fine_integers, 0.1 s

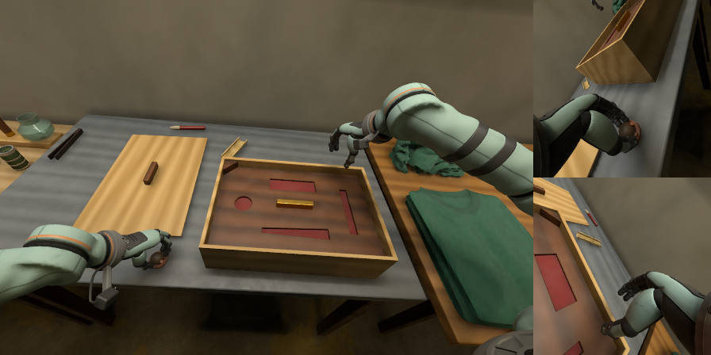R 519 -361 171, 0 -1 -100, 100 0 0, 50, tips 13 8 105, 18 70 106, 3 70 106. L 451 102 25, -1 0 -100, -63 78 1, 25, tips 13 -21 104, 18 -57 105, 3 -61 105. Base. Head -19 35. Camera 192 -29 524, 63 -27 -73, -32 -95 7
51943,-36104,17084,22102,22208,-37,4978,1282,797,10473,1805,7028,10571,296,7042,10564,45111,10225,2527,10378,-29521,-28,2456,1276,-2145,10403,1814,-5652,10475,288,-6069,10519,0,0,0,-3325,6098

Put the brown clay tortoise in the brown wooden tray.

51933,-36124,17087,22101,22208,-33,5025,1313,758,10465,1803,7050,10572,298,7053,10562,45362,9089,5184,10760,-29375,-36,986,1292,-2904,10230,1794,-5262,10382,312,-5639,10357,2,0,-2,-3312,6097
